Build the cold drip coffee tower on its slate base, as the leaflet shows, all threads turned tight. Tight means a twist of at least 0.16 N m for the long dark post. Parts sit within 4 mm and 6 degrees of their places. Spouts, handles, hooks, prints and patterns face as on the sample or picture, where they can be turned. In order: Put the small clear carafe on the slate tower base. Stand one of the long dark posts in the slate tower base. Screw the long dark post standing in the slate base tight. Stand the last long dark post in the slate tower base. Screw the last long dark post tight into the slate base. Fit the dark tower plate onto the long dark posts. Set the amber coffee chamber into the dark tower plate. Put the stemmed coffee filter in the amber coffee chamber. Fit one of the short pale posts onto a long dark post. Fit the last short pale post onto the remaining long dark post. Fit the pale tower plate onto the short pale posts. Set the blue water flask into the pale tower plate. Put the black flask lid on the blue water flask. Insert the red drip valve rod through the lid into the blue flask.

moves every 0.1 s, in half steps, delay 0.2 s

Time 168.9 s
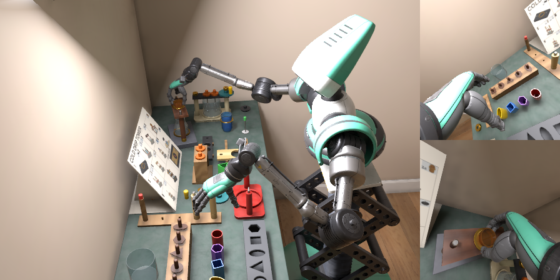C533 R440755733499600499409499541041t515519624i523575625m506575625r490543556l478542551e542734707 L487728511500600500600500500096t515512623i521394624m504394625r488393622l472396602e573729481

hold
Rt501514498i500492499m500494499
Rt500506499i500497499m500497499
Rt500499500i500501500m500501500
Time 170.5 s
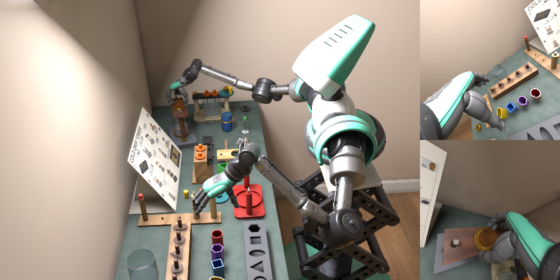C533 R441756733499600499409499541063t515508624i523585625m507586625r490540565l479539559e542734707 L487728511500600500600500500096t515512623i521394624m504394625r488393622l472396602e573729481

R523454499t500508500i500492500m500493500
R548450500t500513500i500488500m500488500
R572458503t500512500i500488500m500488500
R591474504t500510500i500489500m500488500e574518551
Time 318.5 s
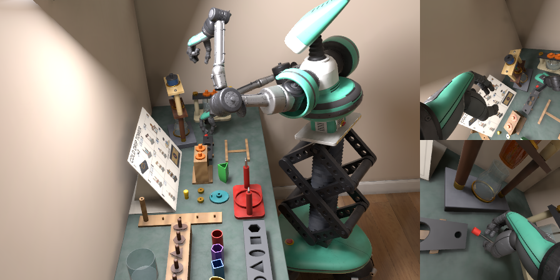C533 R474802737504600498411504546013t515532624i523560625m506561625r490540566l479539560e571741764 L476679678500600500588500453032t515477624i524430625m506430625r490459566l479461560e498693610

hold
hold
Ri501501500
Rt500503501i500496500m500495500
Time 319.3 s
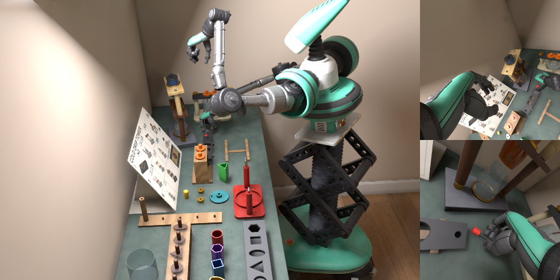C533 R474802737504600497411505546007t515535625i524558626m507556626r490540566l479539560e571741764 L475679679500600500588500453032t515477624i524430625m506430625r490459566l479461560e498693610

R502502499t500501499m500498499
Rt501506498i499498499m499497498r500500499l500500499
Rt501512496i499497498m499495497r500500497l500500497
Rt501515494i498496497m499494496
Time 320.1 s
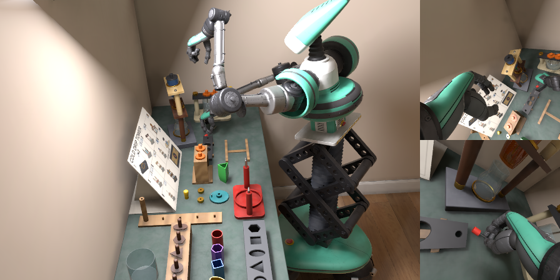C533 R474802737504600497411505546000t515539624i523554625m507554625r490540562l479540556e571741764 L475679679500600500588500453032t515477624i524430625m506430625r490459566l479461560e498693610

hold
Rr500501497l500500498
hold
hold
Rt501514495r500501498l500501498
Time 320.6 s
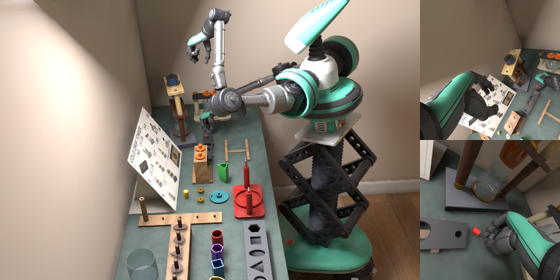C533 R474802737504600497411505546000t515539624i524554626m506553626r490540559l479540554e571741764 L475679679500600500588500453032t515477624i524430625m506430625r490459566l479461560e498693610

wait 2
R500498500r499501499l500501500
R500494500
R500488500
R500484500t501511497i499495498m499494497r500501500
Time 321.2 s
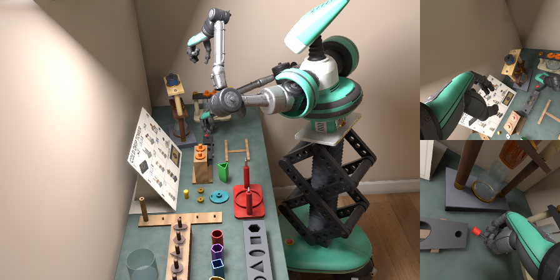C533 R474802737504600497411505546000t515539624i524554626m506553626r490542556l478542551e571741764 L475679679500600500588500453032t515477624i524430625m506430625r490459566l479461560e498693610

R500484500t501504499i500498499m500498499r500500501l501499501
R500480500t501505498m500497498r500500502
R500480500t501507498i499497499
R500482500t501508497i499496499m500496498
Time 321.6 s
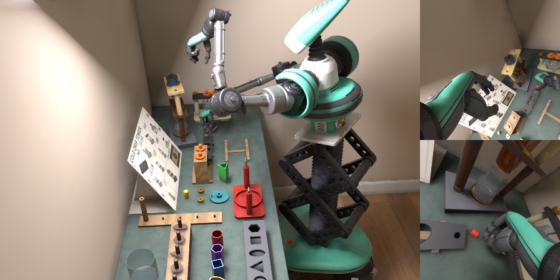C533 R474798737504600497411505546000t515543623i523552625m506551625r490542557l478541552e571740765 L475679679500600500588500453032t515477624i524430625m506430625r490459566l479461560e498693610

R500488500t501509497m499495498r500500499
Ri499495498l500501499
Rt501506498i499497499m500496498r500501498
Rt500501500i500499500m500499500r500501499
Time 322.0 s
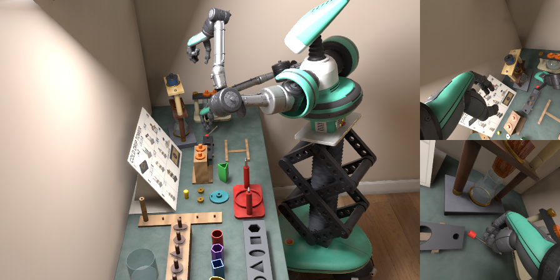C533 R474795737504600497411505546000t515544623i524552625m506550625r490542557l479541552e571739765 L475679679500600500588500453032t515477624i524430625m506430625r490459566l479461560e498693610

Rt500501500r500500501l500499501
Rr500499502l501499502
Rm500498499r500499503l501499503
Rt500503499i499498499
Ri499499499
Rt500497501i501507502m500497498
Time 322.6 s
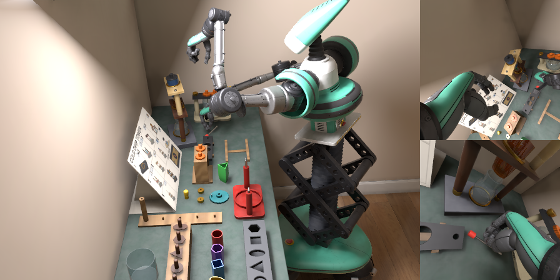C533 R474795737504600497411505546000t515542624i524552625m506551625r490542559l479541554e571739765 L475679679500600500588500453032t515477624i524430625m506430625r490459566l479461560e498693610

Rt500481503i501522504m499489484r500499501
Rt498460502i497540502m499487466r500499503l500500502
Rt500460500i493541498m500494460r500499505l501498503
Rt501467497i494530495m501503470r500499505l500498503
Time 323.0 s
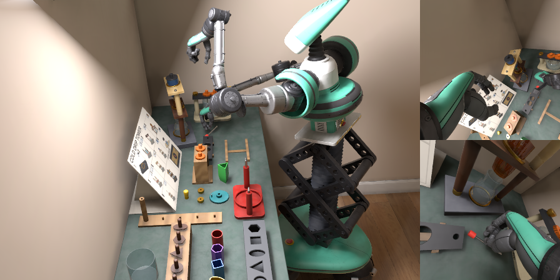C533 R474795737504600497411505546008t515531626i525567629m505542615r490541560l479541554e571739765 L475679679500600500588500453032t515477624i524430625m506430625r490459566l479461560e498693610

Rt501481497i494515496r500499503l500499503
Rt500489497
Rm500502497
Ri499502499m500502497l500500501
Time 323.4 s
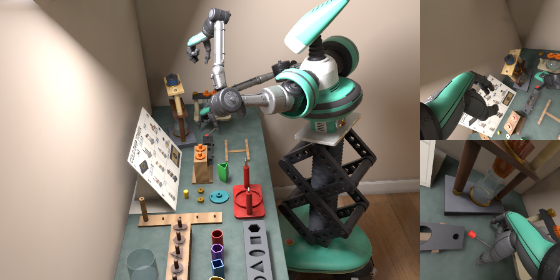C533 R474795737504600497411505546066t515492624i517603625m506542577r490540566l479539558e571739765 L475679679500600500588500453032t515477624i524430625m506430625r490459566l479461560e498693610

hold
R499500498t500510501i500491501
R498498492501498502500t500516502i500485502
R496498487502496501500t500516501i500484501
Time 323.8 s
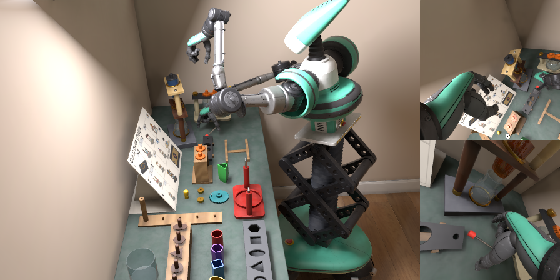C533 R474795737504600497411505546068t515490623i515603624m506544574r490540566l478539560e571739765 L475679679500600500588500453032t515477624i524430625m506430625r490459566l479461560e498693610

R495498483502494501500t500513500i500487500
R493498483501494504500t500512500i500488500
R495498485501494504500t500513500i500487500e496490499
R495498485501494502500t500512500i500488500e492484500
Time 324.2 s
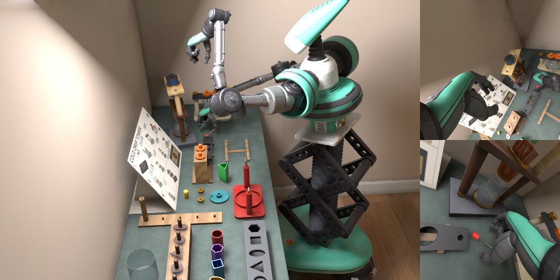C533 R473795734503600499410503543042t515508624i515585625m506544574r490540566l478539560e570739764 L475679679500600500588500453032t515477624i524430625m506430625r490459566l479461560e498693610

R493494485501494502500t500510500i500490500e491484499
R495498485501494502500t500507500i500495500e493490496
R495496485501494504500t500502500i500497500
R496498489i500498500
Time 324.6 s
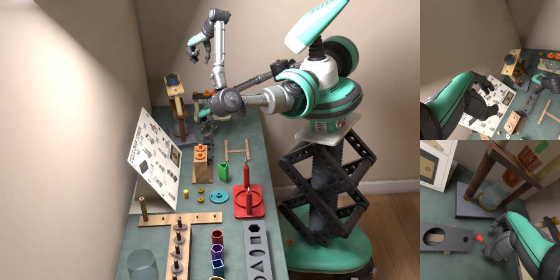C533 R471794731501600500408501538020t515523625i515571625m506544574r490540566l478539560e568736763 L475679679500600500588500453032t515477624i524430625m506430625r490459566l479461560e498693610

R498498494t500504499i500493499m500500499r500501499l501500499
Rt500502500i500498500m501500500r500501500l501500500
Rt500501500i500501500m500500501r500500501
Rm500500501
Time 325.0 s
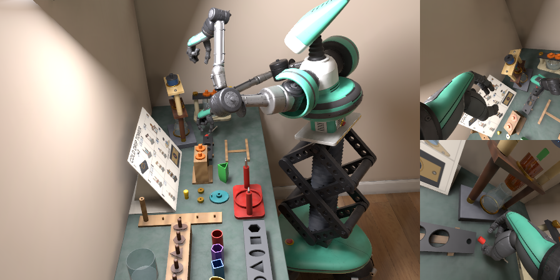C533 R471794729500600500407500537015t515525624i516566625m506544573r490540565l479539559e568736763 L475679679500600500588500453032t515477624i524430625m506430625r490459566l479461560e498693610

Rt500499500
hold
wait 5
R500508500502498501500
R500514500502496501500
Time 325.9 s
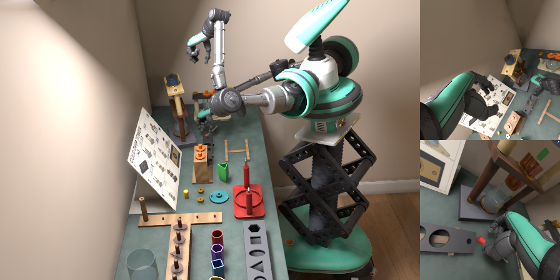C533 R471794729500600500407500537017t515524624i516569625m506544574r490540566l479539560e568736763 L475679679500600500588500453032t515477624i524430625m506430625r490459566l479461560e498693610

R499516498501496502500
R499514498
R500508500501498502500
R500502500
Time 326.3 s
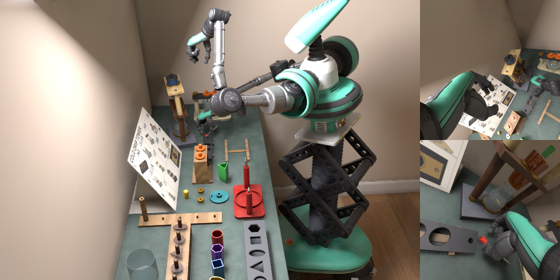C533 R470797729499600501406499535017t515524624i516569625m506544574r490540566l479539560e568737762 L475679679500600500588500453032t515477624i524430625m506430625r490459566l479461560e498693610

hold
hold
R500502500
R500506500
R502510499
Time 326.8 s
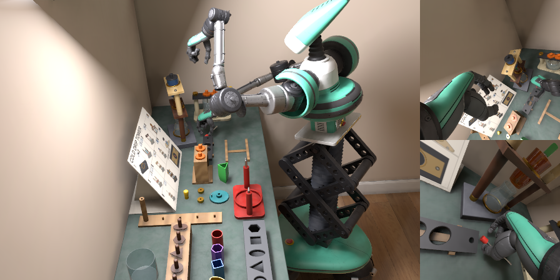C533 R470798729498600501406498534017t515524624i516569625m506544574r490540566l479539560e568738762 L475679679500600500588500453032t515477624i524430625m506430625r490459566l479461560e498693610

R502512499
R500512500
R500510500
R500510500
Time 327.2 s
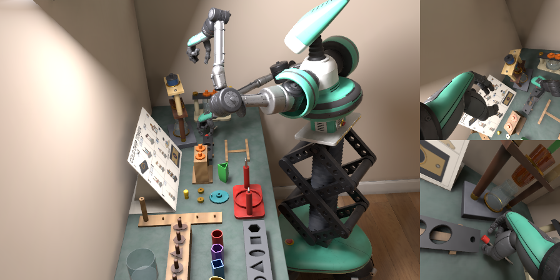C533 R470800729498600501406498534017t515524624i516569625m506544574r490540566l479539560e569739761 L475679679500600500588500453032t515477624i524430625m506430625r490459566l479461560e498693610

R500510500
R500508500
R501500502
hold
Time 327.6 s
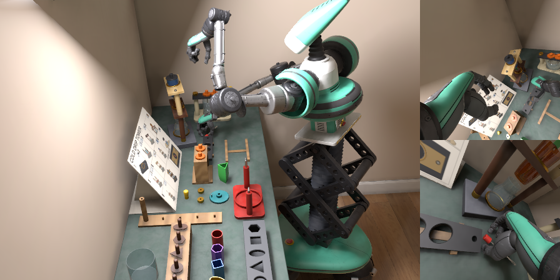C533 R470802729498600501406498534017t515524624i516569625m506544574r490540566l479539560e569739761 L476679679500600500588500453032t515477624i524430625m506430625r490459566l479461560e498693610

hold
R500500500
hold
hold
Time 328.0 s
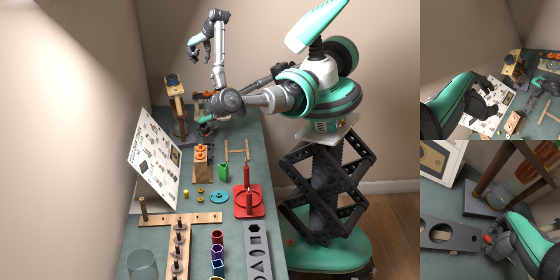C533 R470802729498600501406498534018t515524624i516569625m506544574r490540566l479539560e569739761 L475679679500600500588500453032t515477624i524430625m506430625r490459566l479461560e498693610

Rt500506500i499495500
Rt500511500i500490500
Rt500510500
Rt501505499i501495499m500500499r500500499l500500499
Rt501507498i501494498m500500497r500500497l500500497
hold
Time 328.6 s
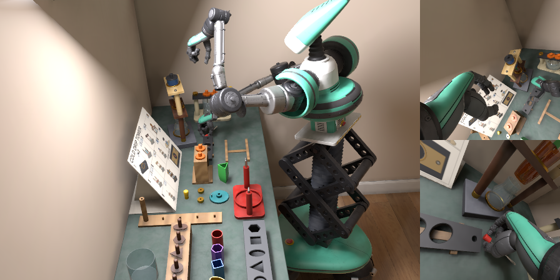C533 R470802729498600501406498534006t515532625i516561626m506544574r490540566l479539560e569739761 L476679679500600500588500453032t515477624i524430625m506430625r490459566l479461560e498693610

Rt500507498m500500497r500500497l501500497
Rm500500497r500500497l501501497
Ri500495499m500500497r500500497
Rm500500497r500500497l500501498
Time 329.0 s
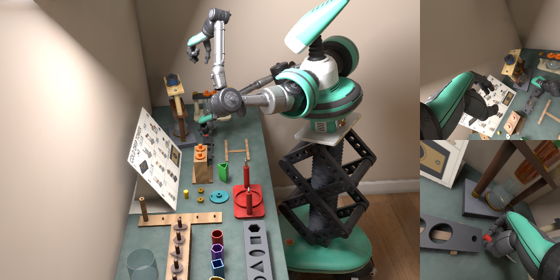C533 R470802729498600501406498534004t515533624i516560625m506544571r490540563l479539557e569739761 L475679679500600500588500453032t515477624i524430625m506430625r490459566l479461560e498693610

Rt501506499m500500497l500501498
hold
Ri501494498m500500497r499501499l500501499
hold
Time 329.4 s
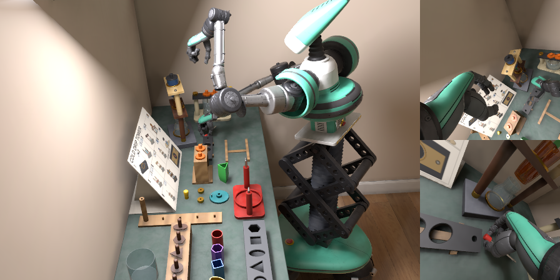C533 R470802729498600501406498534004t515533624i516560625m507544567r491540559l479540553e569739761 L475679679500600500588500453032t515477624i524430625m506430625r490459566l479461560e498693610

hold
R502486501r500501499
R503472503
R502464506
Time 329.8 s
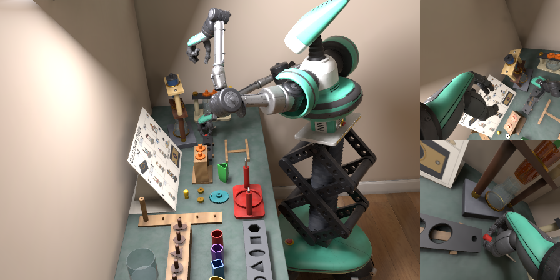C533 R470802729498600501406498534004t515533624i516560625m507544565r490541559l479541552e569739761 L475679679500600500588500453032t515477624i524430625m506430625r490459566l479461560e498693610

R505464509
R505464511
R505466511
R506468513
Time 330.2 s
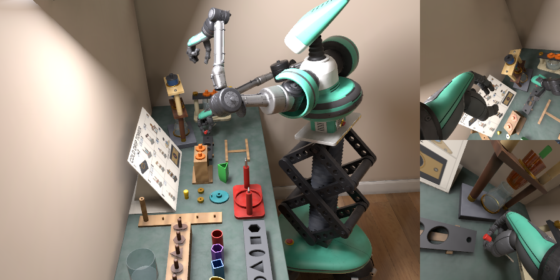C533 R471794731498600501406498534004t515533624i516560625m507544565r490541558l479541552e569737765 L475679679500600500588500453032t515477624i524430625m506430625r490459566l479461560e498693610

R508468514
R509468516
R507474517
R505484509
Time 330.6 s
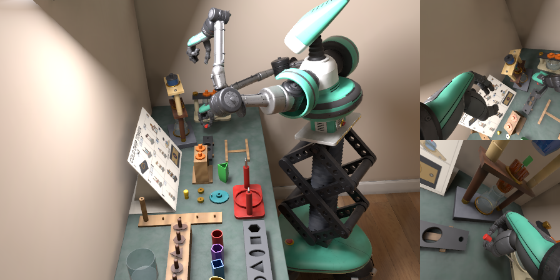C533 R473787733498600501406498534004t515533624i516560625m507544565r490541558l479541552e571734769 L475679679500600500588500453032t515477624i524430625m506430625r490459566l479461560e498693610

hold
hold
R500500500
Re498492501
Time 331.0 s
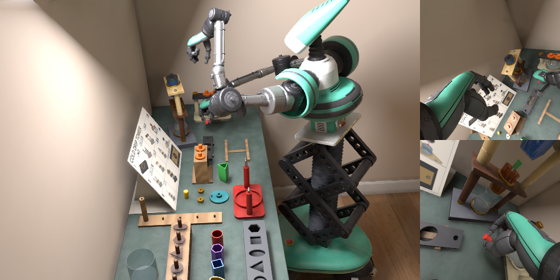C533 R473785735498600501406498534004t515533624i516560625m507544565r490541558l479541552e571734770 L475679679500600500588500453032t515477624i524430625m506430625r490459566l479461560e498693610

hold
hold
hold
R500480500 L483504507500508500500
R500456500 L465512515500516500500
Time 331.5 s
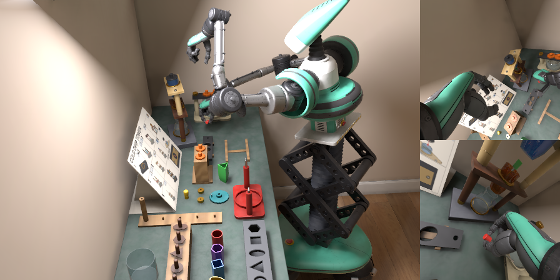C533 R473785735498600501406498534004t515533624i516560625m507544565r490541558l479541552e571733770 L475679679500600500588500453032t515477624i524430625m506430625r490459566l479461560e498693610

R500428500500502500500 L439526525502526501500
R498410501498506499500 L420538533505532503500
R496396499498512501500e485452500 L412546535505536503500
R495392497499516502500e482448495 L411548536507538504500
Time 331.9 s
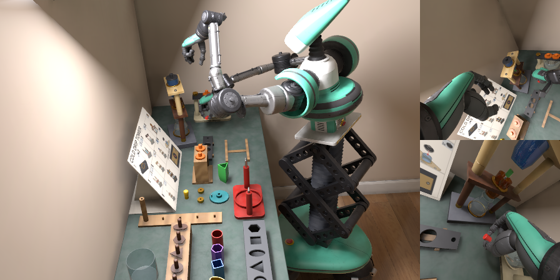C533 R473773735498600501406498535004t515533624i516560625m507544565r490541558l479541552e570728772 L466683683499600501580501440032t515477624i524430625m506430625r490459566l479461560e497696610

R494390500499518502500e482448489 L411546531511538507500
R490390501497520505500e480450483 L415546528511536509500
R485390500494522508500e482446482 L417546523511532509500
R482392501493522511500e487430485 L419548516513530509500
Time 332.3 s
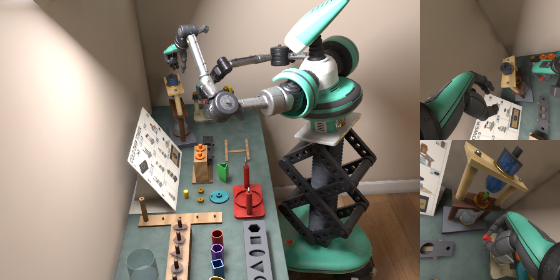C533 R472750735496600499411497546004t515533624i516560625m507544565r490541558l479541552e567716770 L446693690497600507561507421032t515477624i524430625m506430625r490459566l479461560e495701613

R478392503490522514500e494412487 L435538512511524509500
R475394501487524519500e500406485 L457526509506516506500
R475398501486524521500e508412485 L480512504
R476406503482522524500e510420486 L496504501501502502500
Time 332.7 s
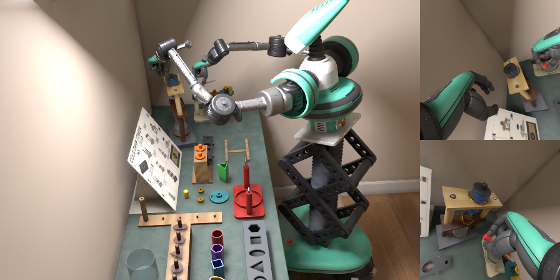C533 R467727735487599494421493561004t515533624i516560625m507544565r490541558l479541552e565699767 L431702694494599515543516411032t515477624i524430625m506430625r490459566l479461560e493704617

R476416503481520527500e512442492
R476426503479516527500e510468497
R478438503479514527500 L500498500
R478446505477512528500
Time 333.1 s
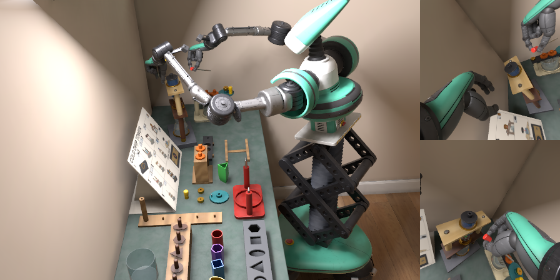C533 R462710735470594486432489573004t515533624i516560625m507544565r490541558l479541552e566688764 L429703694493599516541517411032t515477624i524430625m506430625r490459566l479461560e493704618

R480450504478510530500
R484454501478508530500
R485460498478506530500
R485464500478506530500
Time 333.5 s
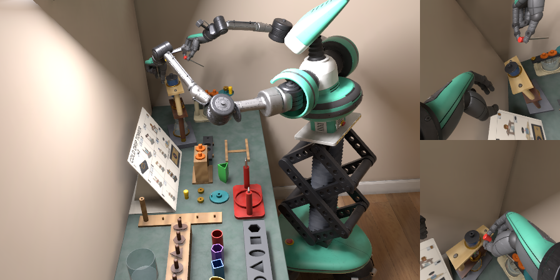C533 R456696735447581474442489581004t515533624i516560625m507544565r490541558l479541552e568687767 L429703694493599516541517411032t515477624i524430625m506430625r490459566l479461560e493705618

R485470500478504532500
R483472499478502532500e508514519
R483476499478502532500
R484480496478500532500
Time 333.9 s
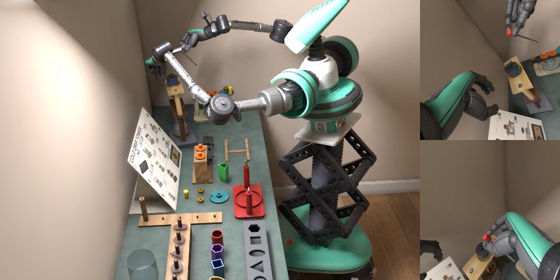C533 R452688735430562464448490585004t515533624i516560625m507544565r490541558l479541552e569690770 L429703694493599516541517411032t515477624i524430625m506430625r490459566l479461560e493704618

R482484497481500533500
R478486496481500533500
R475490495481498533500
R473494494482498531500
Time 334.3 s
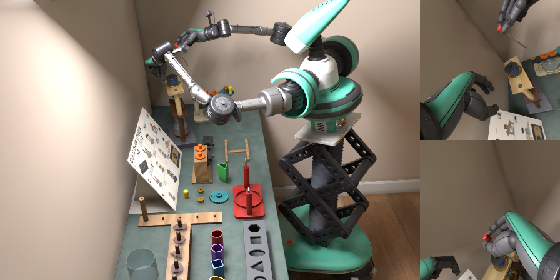C533 R447682734418537457451491586004t515533624i516560625m507544565r490541558l479541552e569696772 L429703694493599516541517411032t515477624i524430625m506430625r490459566l479461560e493704618

R475498495487500525500e491528490
R482500495491500517500
R491500497495500510500
hold
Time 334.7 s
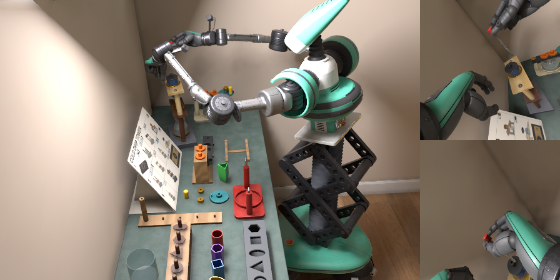C533 R441681733413515453451491587004t515533624i516560625m507544565r490541558l479541552e567702770 L429703694493599516541517411032t515477624i524430625m506430625r490459566l479461560e493705618

hold
Rt502507498i501495499r500501499
hold
hold
